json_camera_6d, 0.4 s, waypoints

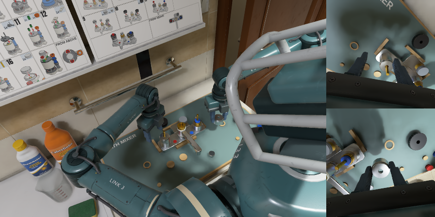R 227 39 943, 10 69 72, 97 -22 8, 41. L -35 97 905, 9 69 72, 56 -63 54, 61. Base. Camera 1661, -9 -69 -72
{"right": {"position": [0.227, 0.039, 0.943], "rotation": [-0.219, -0.689, 0.691, 0.971, -0.223, 0.084], "gripper": 0.041}, "left": {"position": [-0.035, 0.097, 0.905], "rotation": [-0.821, -0.357, 0.445, 0.563, -0.629, 0.535], "gripper": 0.061}, "base": [0.000, 0.000, 0.000]}

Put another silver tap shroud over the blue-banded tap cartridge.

{"right": {"position": [0.153, 0.005, 0.925], "rotation": [-0.217, -0.690, 0.691, 0.971, -0.222, 0.084], "gripper": 0.031}, "left": {"position": [-0.114, 0.114, 0.908], "rotation": [-0.746, -0.430, 0.508, 0.659, -0.583, 0.475], "gripper": 0.061}, "base": [0.000, 0.000, 0.000]}
